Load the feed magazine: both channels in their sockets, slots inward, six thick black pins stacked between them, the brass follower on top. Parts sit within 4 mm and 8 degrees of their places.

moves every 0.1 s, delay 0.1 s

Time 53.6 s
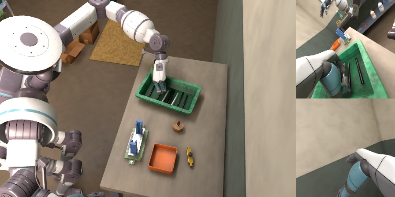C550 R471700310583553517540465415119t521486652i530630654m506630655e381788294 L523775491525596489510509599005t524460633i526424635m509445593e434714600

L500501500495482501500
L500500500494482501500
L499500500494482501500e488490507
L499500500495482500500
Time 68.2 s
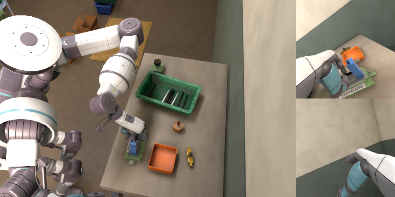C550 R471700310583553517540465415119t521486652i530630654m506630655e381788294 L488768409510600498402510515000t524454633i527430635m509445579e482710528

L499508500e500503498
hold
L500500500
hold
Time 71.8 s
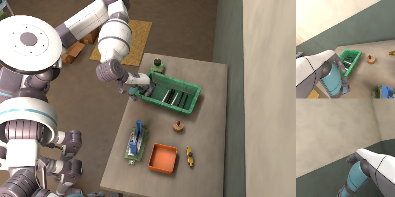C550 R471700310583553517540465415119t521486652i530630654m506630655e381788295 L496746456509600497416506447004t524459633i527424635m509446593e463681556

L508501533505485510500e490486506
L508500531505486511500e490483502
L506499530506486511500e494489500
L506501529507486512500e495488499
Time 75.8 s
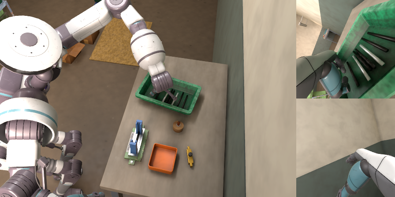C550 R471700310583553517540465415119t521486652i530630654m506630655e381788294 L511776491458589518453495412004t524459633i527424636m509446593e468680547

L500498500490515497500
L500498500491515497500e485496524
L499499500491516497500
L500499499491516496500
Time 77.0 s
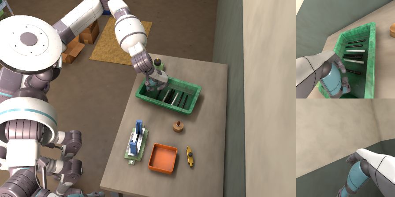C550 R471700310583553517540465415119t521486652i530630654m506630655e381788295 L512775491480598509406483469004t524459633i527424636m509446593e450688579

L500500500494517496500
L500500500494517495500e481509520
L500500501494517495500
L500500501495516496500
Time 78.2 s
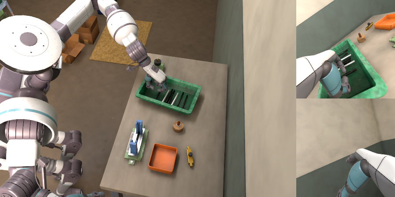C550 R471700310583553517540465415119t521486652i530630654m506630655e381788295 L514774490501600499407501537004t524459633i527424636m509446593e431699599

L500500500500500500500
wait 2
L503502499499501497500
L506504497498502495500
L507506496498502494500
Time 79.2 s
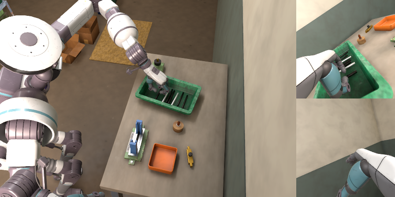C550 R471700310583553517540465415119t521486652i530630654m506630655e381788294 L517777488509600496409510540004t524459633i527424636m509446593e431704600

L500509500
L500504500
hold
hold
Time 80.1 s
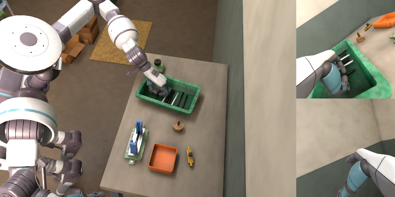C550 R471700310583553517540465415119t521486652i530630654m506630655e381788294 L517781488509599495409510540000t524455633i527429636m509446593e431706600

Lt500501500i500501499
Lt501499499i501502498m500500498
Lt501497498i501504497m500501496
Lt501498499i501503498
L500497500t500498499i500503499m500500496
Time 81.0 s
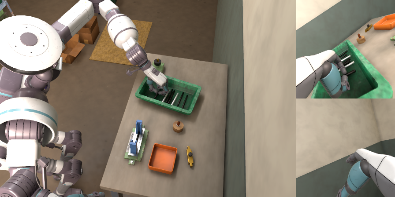C550 R471700310583553517540465415119t521486652i530630654m506630655e381788294 L517777488509599495409510540000t524455632i527431635m509447586e431704600

L497449492t501495498m500500497e495474497
L493450485499499497500i501505498m500499497e498478495
L490455475498497494500e503480492
L486469464497496492500m500499498e512486488
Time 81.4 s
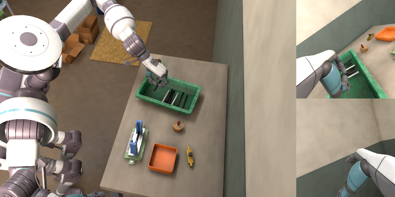C550 R471700310583553517540465415119t521486652i530630654m506630655e381788295 L516757484512599495409513539000t524455633i528431635m509446581e429694599

L483481455496495492500e522488481
L481492450496494492500e532491473
L481497448497494493500m500499499e538490467
L482500448498495496500e541489461
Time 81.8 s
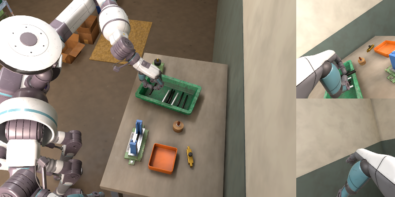C550 R471700310583553517539465415119t521486652i530630654m506630655e381788294 L509748466524597491409525531000t524455633i528431636m509445580e437689591

L482501448498495498500e542488454
L482500448499495500500e541485447
L482500448500495501500e539484442
L482499447500495503500e535482437
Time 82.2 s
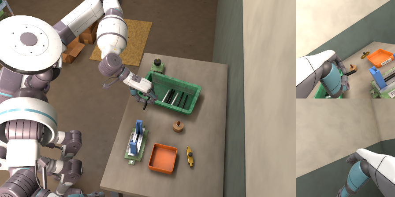C550 R471700310583553517540465415119t521486652i530630654m506630655e381788294 L501748444528596490407529523000t524455633i528431636m509444579e455684571

L482500447501495505500e531483435
L483500448501496504500e526486435
L483502451501497503500e521489439
L486506461501498502500
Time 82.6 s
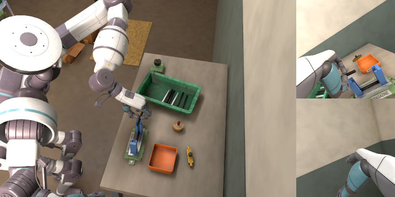C550 R471700310583553517539465415119t521486652i530630654m506630655e381788294 L493748425524597492405525517000t524455633i528431636m509444579e468677544

L490510473
L495508487
L499503496
hold
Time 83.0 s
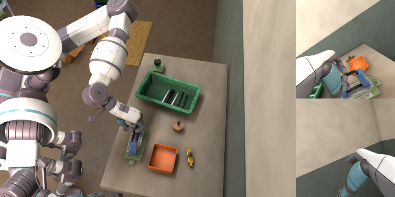C550 R471700310583553517540465415119t521486652i530630654m506630655e381788294 L488751410522597494404522515000t524455633i528431636m509444579e473676528

hold
hold
L502505501500499500500
L503510501501498500500
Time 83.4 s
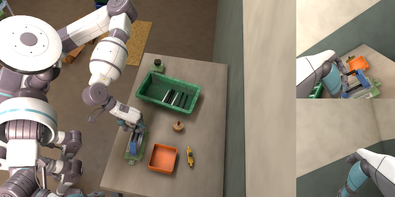C550 R471700310583553517540465415119t521486652i530630654m506630655e381788294 L488751410522597494404523515000t524455633i528431636m509444579e473677528

L502513501501498500500
L501514500501498500500e503503491
L500519499501498500500e505506490
L500525499501499500500e507512491
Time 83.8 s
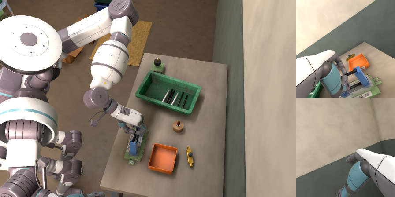C550 R471700310583553517540465415119t521486652i530630654m506630655e381788294 L489756410522597496403522513000t524455633i528431636m509444579e474679526

L500530500e508516493
L500530501e507516493
L499523500e506513495
L499516500e504510496
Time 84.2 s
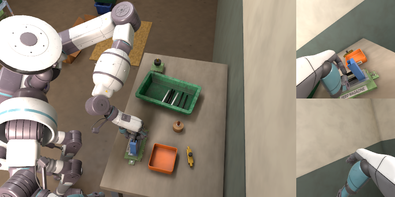C550 R471700310583553517540465415119t521486652i530630654m506630655e381788294 L489768410522598497403522512000t524455633i528431636m509444579e477685522

L500507500
hold
L500500500
hold
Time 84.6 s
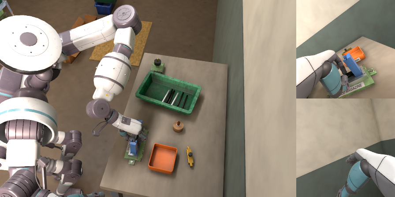C550 R471700310583553517540465415119t521486652i530630654m506630655e381788295 L489772410522598497403522512000t524455633i528431636m509444579e479687521

hold
Lt501498499i500502499
Lt500499500i500501500
Lt500501500i500499500
Lt500501500
Lt500502500i500499500
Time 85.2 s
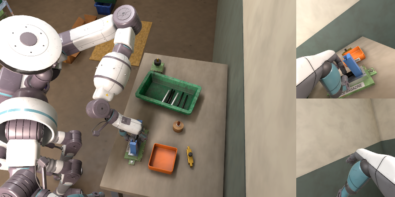C550 R471700310583553517540465415119t521486652i530630654m506630655e381788295 L489772410522598497403522512000t524455633i528430636m509444579e479687521

Lt500502500i500498500
Lt500505500i499495500
Lt500504500
Lt500502500i499496500m500501504
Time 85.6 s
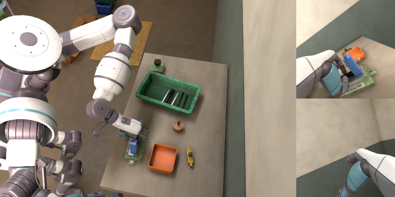C550 R471700310583553517540465415119t521486652i530630654m506630655e381788295 L489772410522598497403522512002t524458633i527428636m509444579e479687521

Lt500499500m500500507
Lm500500507
Lm500500507
L500496500i500500499m500501506
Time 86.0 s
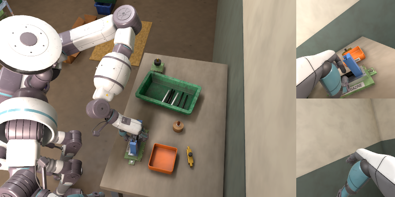C550 R471700310583553517540465415119t521486652i530630654m506630655e381788295 L489772410522598497403522512004t524459633i527424636m509445586e479687521

L501489500m500501505
L501476500m500500503e494486506
L501463501e490478509
L503454505500500499500m500500501e486473514
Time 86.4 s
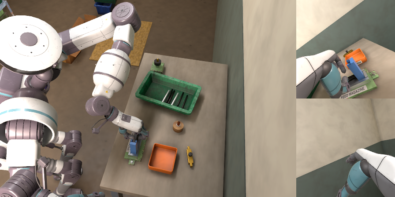C550 R471700310583553517540465415119t521486652i530630654m506630655e381788295 L489765410522598497403522512004t524459633i527424635m509446592e477684523

L507452512499501497500e483474525
L514461524497503495500e481485541
L522477537496504492500e481500555
L528492546496504491500e480511562
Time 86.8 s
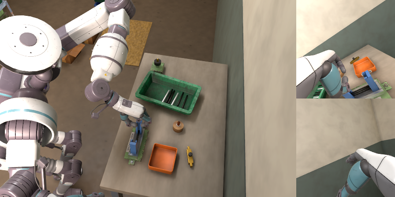C550 R471700310583553517540465415119t521486652i530630654m506630655e381788295 L493747417527596494405528514004t524459633i527424635m509446593e471675533

L530500549497505491500e478519564
L530501548498505492500e475521562
L530501547498505494500e471521559
L530501547499505497500e468518553
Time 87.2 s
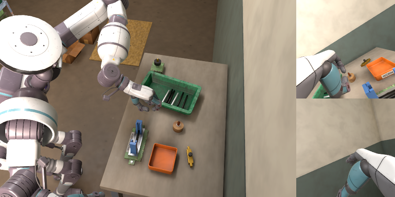C550 R471700310583553517540465415119t521486652i530630654m506630655e381788295 L507746437538592487410540519004t524459633i527424635m509446593e462681560

L530500548500505499500e466515548
L531500547501504502500e467510541
L532500547502504504500e469506533
L532501546504505507500e472500526
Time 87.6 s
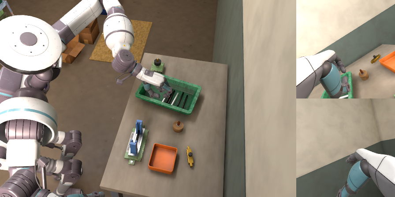C550 R471700310583553517540465415119t521486652i530630654m506630655e381788295 L521746457537592486412539526004t524459633i527424635m509446593e448687581

L532502546504505509500
L530511542504504509500e487511515
L525526535504504509500e497518509
L519542526504503508500e504520504
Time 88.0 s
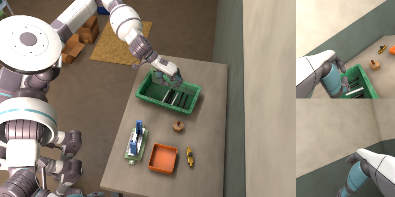C550 R471700310583553517540465415119t521486652i530630654m506630655e381788295 L533750475524596489410527534004t524459633i527424635m509446593e439689590

L512550516503502505500e507522502
L506549508e507523502
L503540504e506520501
L501526502500500500500
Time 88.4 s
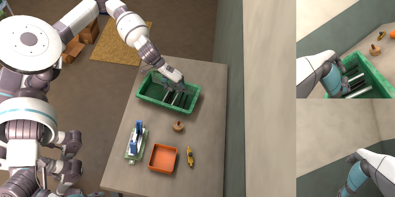C550 R471700310583553517540465415119t521486652i530630654m506630655e381788295 L538769482518598492409519537004t524459633i527424635m509446593e441698591

L500512500
hold
hold
hold
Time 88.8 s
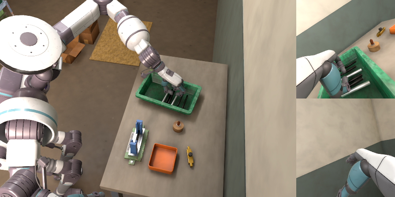C550 R471700310583553517540465415119t521486652i530630654m506630655e381788295 L538775482517598492409519537004t524459633i527424635m509446593e442702591

hold
L500504500501500500500
L499508500501501500500
L499510500
L500509500
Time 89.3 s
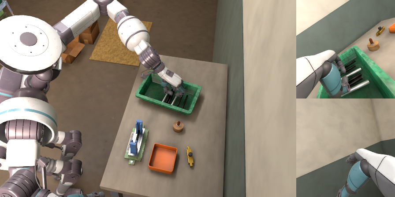C550 R471700310583553517540465415119t521486652i530630654m506630655e381788295 L538776482518598493409519538004t524459633i527424635m509446593e442703591

L499506500
L498502501
L495501502t500501501
L493501503
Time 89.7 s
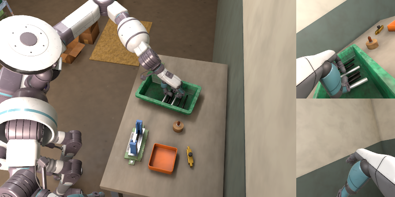C550 R471700310583553517540465415119t521486652i530630654m506630655e381788295 L537778482518598493410519538003t524458632i527424635m509446593e442704591

L491501504
L490501504t501502502
L490502504t501503502e493499505
L490502504
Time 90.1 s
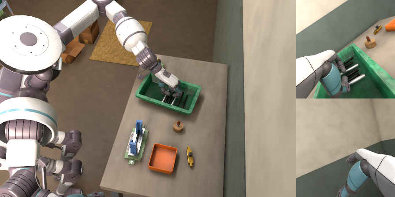C550 R471700310583553517540465415119t521486652i530630654m506630655e381788295 L534778483518598493410519538003t524458633i527424635m509446593e440705594

L490502505
L489502505
L490502505t500503502
L490502505
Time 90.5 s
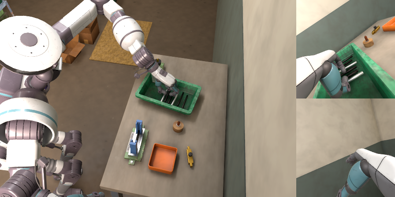C550 R471700310583553517540465415119t521486652i530630654m506630655e381788294 L530778485518598493410519538003t524459633i527424635m509446593e437704596

L490502504
L490502505
L490502505
L489501505
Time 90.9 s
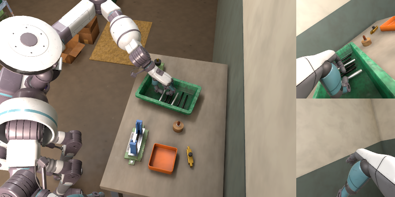C550 R471700310583553517540465415119t521486652i530630654m506630655e381788294 L525778487518598493410519538005t524460634i527424635m509446593e433705599

L490500504t500499499e491497506
L490499504t500498499
L494498502
L499497500
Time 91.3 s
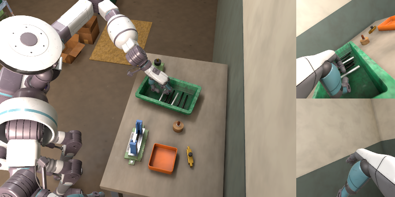C550 R471700310583553517540465415119t521486652i530630654m506630655e381788294 L521778489518598493410519538005t524460634i527424635m509446593e430705601

L504493497
L509490493500501500500
L515491488500503500500
L520495484500504500500
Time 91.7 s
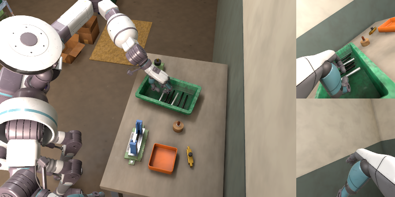C550 R471700310583553517540465415119t521486652i530630654m506630655e381788294 L522776488518598493410519539004t524459634i527424635m509446593e431704600

L520498484500504500500
L516499488e515495488
L509499494500501500500
hold
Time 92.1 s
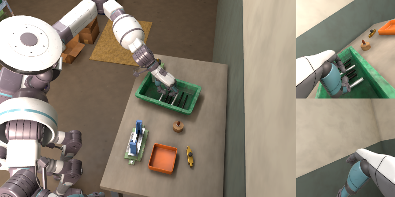C550 R471700310583553517540465415119t521486652i530630654m506630655e381788294 L530774481517598492412519543004t524459634i527424635m509446593e438702595

L499500500
hold
hold
hold
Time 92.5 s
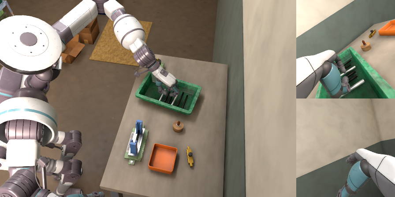C550 R471700310583553517540465415119t521486652i530630654m506630655e381788295 L530774481517598492412519543004t524459634i527424635m509446593e439701594

L503503499500499500500
L505505498500498500500
L506507498500497500500
L506507498500497499500
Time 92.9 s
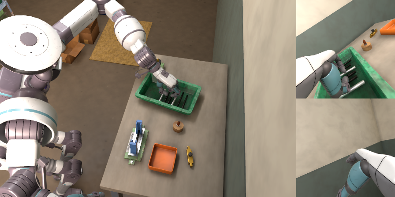C550 R471700310583553517540465415119t521486652i530630654m506630655e381788295 L532775480517598492411519542004t524459634i527424635m509446593e440702593

L504507499
L501507500
L499505501
L498504501
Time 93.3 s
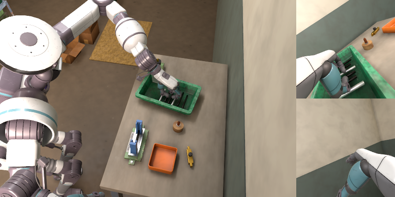C550 R471700310583553517540465415119t521486652i530630654m506630655e381788294 L533778480518598492410519540003t524458633i527424635m509446593e441704592

L496503502
L493503503
L491503504t500503501
L490503504e494500504
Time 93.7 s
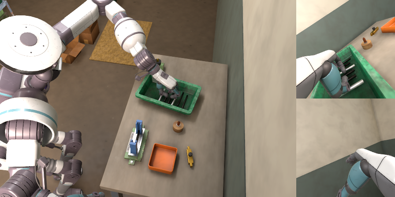C550 R471700310583553517540465415119t521486652i530630654m506630655e381788295 L531778481518598493410519540003t524458633i527424635m509446593e440705593

L490502504
L490502504
L490502505t500502501
L490502505
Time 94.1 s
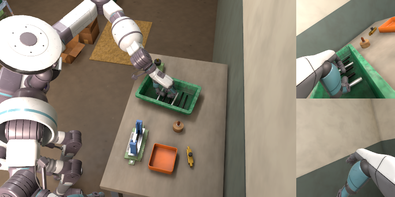C550 R471700310583553517540465415119t521486652i530630654m506630655e381788295 L527778482518598493410519540004t524459633i527424635m509446593e437705596

L490502504
L490502504
L490503504
L490502504t500502502
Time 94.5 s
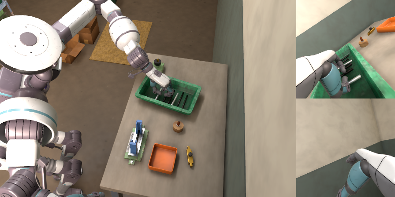C550 R471700310583553517540465415119t521486652i530630654m506630655e381788295 L523778484518598493410519540004t524459633i527424635m509446593e434705598

L494501503
L499499501
L503495499e501493498
L506491498t500502501
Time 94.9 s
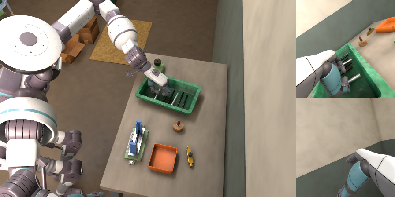C550 R471700310583553517540465415119t521486652i530630654m506630655e381788295 L521778485518598493410519540005t524460634i527424635m509446593e432706600

L509491496t501500500
L510494495t500499499
L507498497
L503499499t500499499
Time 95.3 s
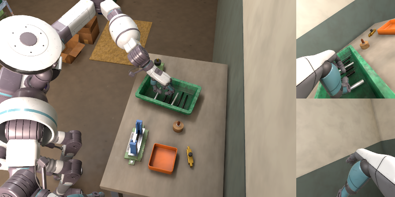C550 R471700310583553517540465415119t521486652i530630654m506630655e381788295 L524774483518598493410519540005t524460634i527424635m509446593e434703598

hold
hold
hold
hold
L500505501499499501500
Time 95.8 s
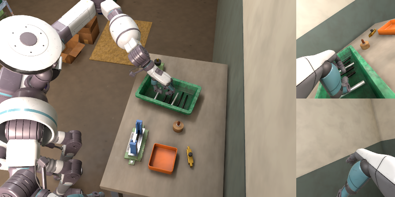C550 R471700310583553517540465415119t521486652i530630654m506630655e381788295 L525774483518598493410519540005t524460633i527424635m509446593e435703597

L499509502
L499511502
L499509500
L499505500
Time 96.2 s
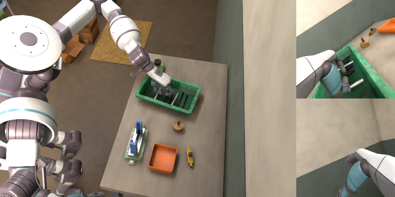C550 R471700310583553517540465415119t521486652i530630654m506630655e381788295 L524777484517598492410519539005t524460633i527424635m509446593e435705598

L498502501
L492502503
L486502505e490498506
L482501507t500501501e486499509
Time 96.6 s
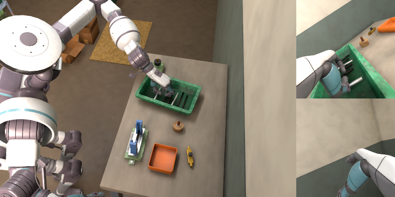C550 R471700310583553517540465415119t521486652i530630654m506630655e381788295 L523778485517598492410519539003t524458633i527424635m509446593e434706599

L482501507
L489500505
L498499502t500502501
L510494497
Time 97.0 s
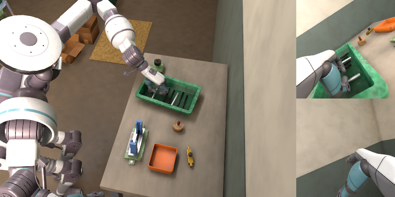C550 R471700310583553517540465415119t521486652i530630654m506630655e381788295 L517778487517598492410519539003t524458633i527424635m509446593e428706602

L519489494500499500500t500502501
L526491493t501500500
L526495493500499500500t500499500e518492486
L517498496500499500500e512493490
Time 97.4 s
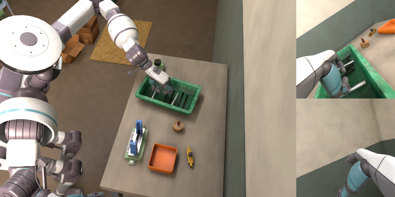C550 R471700310583553517540465415119t521486652i530630654m506630655e381788295 L522775486517598492410519538005t524460634i527424635m509446593e433704599

L506499498e504498497
hold
hold
hold
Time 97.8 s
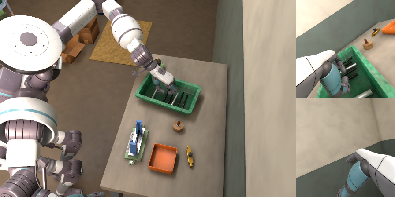C550 R471700310583553517540465415119t521486652i530630654m506630655e381788295 L528774484517598492409519537004t524459634i527424635m509446593e436702596

hold
L499504501
L498509501501501499500
L498513501
